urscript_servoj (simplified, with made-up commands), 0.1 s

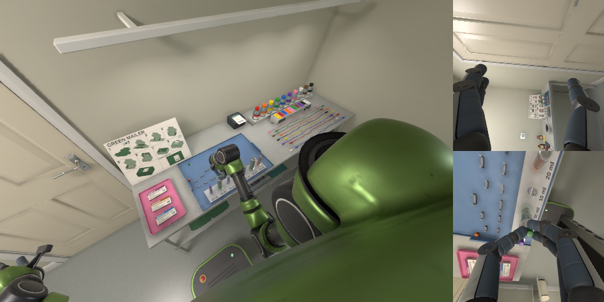R joints 6 -4 124 15 -87 158, 456 -234 175, -7 -2 -100, -93 -35 7, 2, tips 0 -10 144, 12 6 144, -12 12 147. L joints 34 -12 143 0 -80 0, 467 483 388, 83 56 0, 0 0 -100, 126, tips 0 75 145, 12 -74 147, -12 -74 147. Torso joints 750. Base. Head -33 52. Camera 95 -41 899, 52 -34 -78, -55 -84 0
right: servoj([0.0997, -0.0738, 2.1686, 0.2629, -1.5204, 2.7511])
right: rq_move(251)
right: set_thumb([0.000, -0.010, 0.144])
right: set_index([0.012, 0.006, 0.144])
right: set_middle([-0.012, 0.012, 0.147])
left: servoj([0.6005, -0.2153, 2.4879, 0.0063, -1.3995, -0.0043])
left: rq_move(0)
left: set_thumb([0.000, 0.075, 0.145])
left: set_index([0.012, -0.074, 0.147])
left: set_middle([-0.012, -0.074, 0.147])
set_torso([0.750])
set_base([0.000, 0.000, 0.0000])
set_head([-0.5789, 0.9007])

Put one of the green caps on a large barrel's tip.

right: servoj([0.0976, -0.0793, 2.1582, 0.2621, -1.5041, 2.7486])
right: rq_move(255)
right: set_thumb([0.000, -0.005, 0.143])
right: set_index([0.012, 0.007, 0.144])
right: set_middle([-0.012, 0.002, 0.143])
